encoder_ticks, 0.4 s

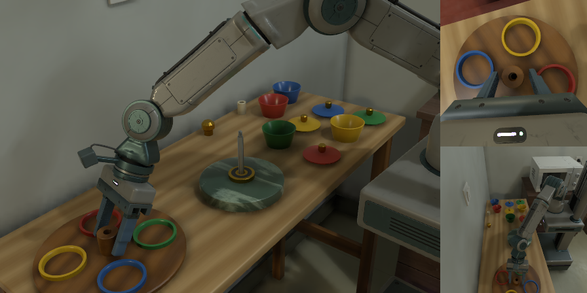R joints -59 52 -7 76 38 32 123, 429 618 33, 5 48 -88, 99 -11 0, 59. Torso joints 439. Camera -190 932 574, 63 -61 -48, -71 -70 -5
1374,2643,1967,2907,2476,2408,3451,59,439

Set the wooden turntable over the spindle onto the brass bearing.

1375,2649,1969,2905,2478,2404,3449,59,439
